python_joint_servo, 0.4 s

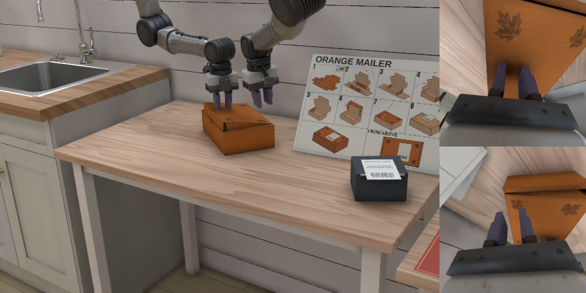R joints 17 56 -83 120 17 -63 -1, 213 -242 928, 12 4 -99, -98 18 -11, 24. L joints 8 3 -80 90 8 -89 -26, 162 -96 894, 0 0 -100, 96 -27 0, 24. Torso joints 619. Base. Camera -693 -1498 1395, 48 80 -36, 85 -53 -6
right.servo_j([0.291, 0.976, -1.457, 2.094, 0.299, -1.108, -0.011])
right.gripper.move(0.024)
left.servo_j([0.142, 0.049, -1.395, 1.571, 0.148, -1.548, -0.452])
left.gripper.move(0.024)
torso.move(0.619)
base.move(0.000, 0.000, 0.000)

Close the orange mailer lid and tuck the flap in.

right.servo_j([0.096, 1.185, -1.476, 2.160, -0.123, -0.848, 0.093])
left.servo_j([0.133, 0.053, -1.400, 1.520, 0.140, -1.493, -0.454])
